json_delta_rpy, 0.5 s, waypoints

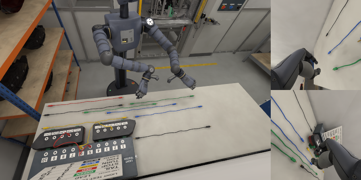R 604 -122 139, -13 -57 -81, 96 -28 5, 6, tips 15 32 124, 16 62 126, 6 43 74, -10 40 66, -21 39 60. L 703 334 139, 16 64 -75, -98 -1 -22, 7, tips 15 -31 124, 15 -63 126, 6 -44 74, -10 -40 66, -21 -39 59. Base. Camera 1055 -402 908, -53 30 -79, 43 90 6

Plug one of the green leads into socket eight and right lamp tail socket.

{"right": {"position": {"x": -17.5, "y": -16.5, "z": -44.3}, "rotation": {"roll": -16.2, "pitch": 5.5, "yaw": 0.1}, "thumb": {"thumb_x": 0.1, "thumb_y": -0.2, "thumb_z": 0.0}, "index": {"index_x": -0.1, "index_y": -0.1, "index_z": 0.0}, "middle": {"middle_x": -0.3, "middle_y": 0.1, "middle_z": -0.7}, "ring": {"ring_x": -0.1, "ring_y": -0.3, "ring_z": -0.5}, "little": {"little_x": 0.2, "little_y": -0.1, "little_z": 0.1}}, "left": {"position": {"x": 18.3, "y": 50.5, "z": -44.0}, "rotation": {"roll": 13.5, "pitch": 9.5, "yaw": -11.1}, "thumb": {"thumb_x": -0.1, "thumb_y": -0.1, "thumb_z": 0.0}, "index": {"index_x": -0.4, "index_y": -0.1, "index_z": 0.0}, "middle": {"middle_x": -0.4, "middle_y": -0.2, "middle_z": -0.5}, "ring": {"ring_x": 0.0, "ring_y": 0.0, "ring_z": -0.3}, "little": {"little_x": 0.2, "little_y": 0.0, "little_z": 0.0}}}
